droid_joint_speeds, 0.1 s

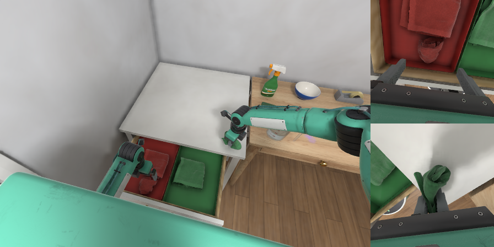R joints 76 13 -122 65 92 -52 -6, 640 -97 814, 1 0 -100, 87 -49 0, 16. L joints -12 12 -4 111 12 -98 7, 380 283 791, 0 -2 -100, -2 -100 2, 110. Torso joints 792. Base. Head 14 52. Camera 128 18 1575, 59 15 -79, 24 -97 0

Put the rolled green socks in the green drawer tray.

[0.18, 0.09, 0.00, 0.42, -0.04, -0.12, 0.55, 0.87, 0.00, 0.00, 0.00, 0.00, 0.00, 0.00, 0.00, 0.00, 0.001, 0.000, 0.000, 0.00, 0.00, 0.00]
